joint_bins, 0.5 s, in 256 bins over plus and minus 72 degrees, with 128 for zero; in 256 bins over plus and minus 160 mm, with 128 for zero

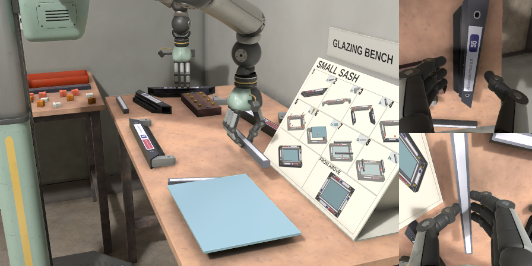R joints 86 53 -109 99 -69 -5 -44, 499 -320 78, 0 0 -100, -100 1 0, 15, tips 0 -17 144, 23 15 146, 0 15 146, -23 15 146. L joints 93 54 -123 88 -59 2 18, 524 401 61, 0 1 -100, 28 96 1, 68, tips 0 44 145, 23 -42 147, 0 -41 146, -23 -41 146. Torso joints 806. Base. Camera 28 -1433 548, 28 89 -35, 95 -30 -1

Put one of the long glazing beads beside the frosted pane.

128 143 127 109 131 136 96 1 128 128 128 128 128 128 128 128 128 128 128 128 128 128 128 128 128 128 128 137 128 128 128 128 128 128 128 128 128 128 128 128 128 128 128 128
